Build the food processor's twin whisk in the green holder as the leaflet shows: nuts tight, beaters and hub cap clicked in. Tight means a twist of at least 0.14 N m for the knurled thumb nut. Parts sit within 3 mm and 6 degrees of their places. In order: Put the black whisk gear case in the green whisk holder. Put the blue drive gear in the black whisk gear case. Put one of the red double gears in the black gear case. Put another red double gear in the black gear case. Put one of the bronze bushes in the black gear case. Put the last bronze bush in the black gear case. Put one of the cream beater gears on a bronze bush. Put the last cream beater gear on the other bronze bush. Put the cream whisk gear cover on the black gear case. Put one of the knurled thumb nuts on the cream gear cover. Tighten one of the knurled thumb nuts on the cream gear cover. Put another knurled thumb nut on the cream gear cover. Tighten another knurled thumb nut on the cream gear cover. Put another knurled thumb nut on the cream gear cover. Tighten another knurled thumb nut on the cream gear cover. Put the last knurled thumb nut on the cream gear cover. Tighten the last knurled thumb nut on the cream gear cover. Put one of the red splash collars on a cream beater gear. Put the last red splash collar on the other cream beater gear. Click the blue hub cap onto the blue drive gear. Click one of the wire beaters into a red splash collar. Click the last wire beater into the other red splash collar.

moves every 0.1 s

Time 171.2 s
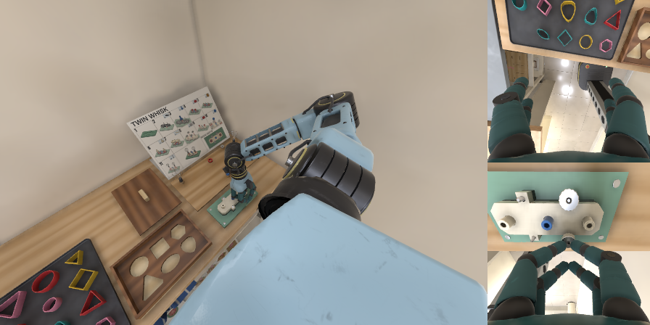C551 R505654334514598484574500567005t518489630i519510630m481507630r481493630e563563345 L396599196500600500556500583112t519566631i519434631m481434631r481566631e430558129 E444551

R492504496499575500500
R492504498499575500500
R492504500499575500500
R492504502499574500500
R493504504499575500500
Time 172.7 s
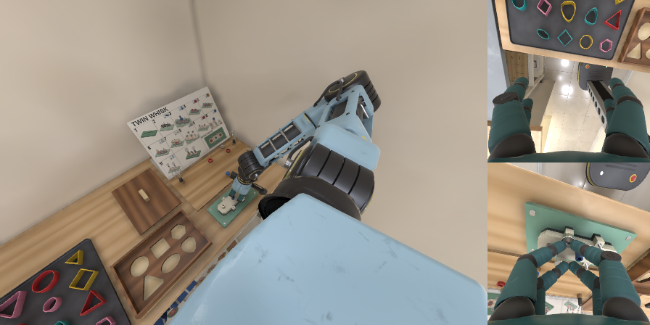C550 R498654338480597510455500411005t518489630i519510630m481507630r481493630e567552344 L396599196500600500556500583112t519566631i519434631m481434631r481566631e430558129 E444551

hold
R501500501
R501496500500498501500
R500495498500482501500
R500495495500463500500
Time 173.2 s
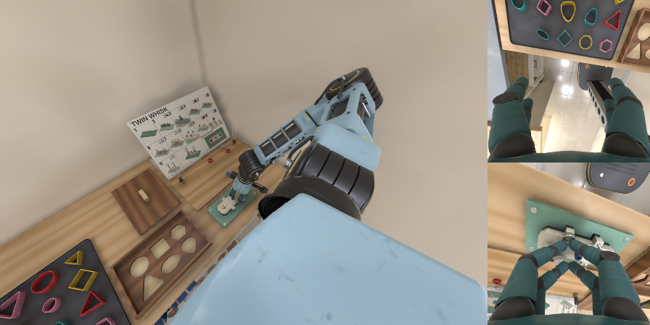C551 R498653338479597508465500406001t518491630i519508630m481507630r481493630e567550343 L396599195500600500556500583112t519566631i519434631m481434631r481566631e430558128 E444551

R501497492500445500500
R501498491500435500500t501499501i500503501m500503501r500497501e501498499
R502499492500430500500
R503499492500428500500m500503501
R506500493499427500500
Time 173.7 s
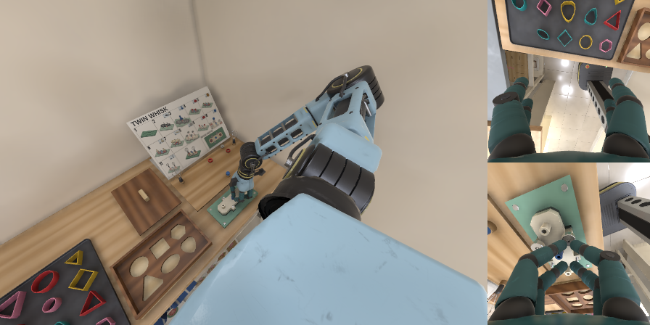C551 R499652334482598487559500419003t519490631i519510631m481509631r481490631e568549343 L396599195500600500556500583112t519566631i519434631m481434631r481566631e430558129 E444551

R507500493499427500500
R508500495499427500500
R509499496500427501500
R510499499500428501500
R510500501500428500500
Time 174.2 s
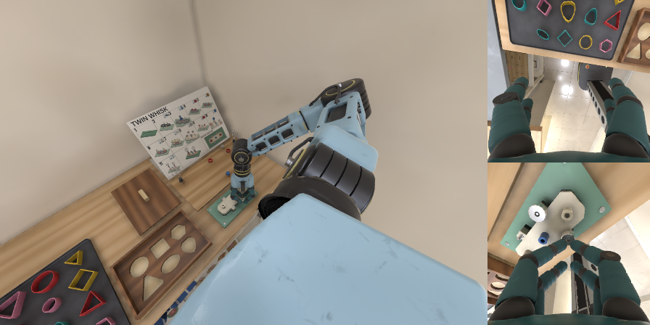C551 R503652332503597478599501515004t519490631i519510631m481510631r481490631e566556344 L396599195500600500556500583112t519566631i519434631m481434631r481566631e430558128 E444551

R509500503500428500500
R508500504500428500500
R506500506500428500500
R505500507501428500500
R504500508501428500500
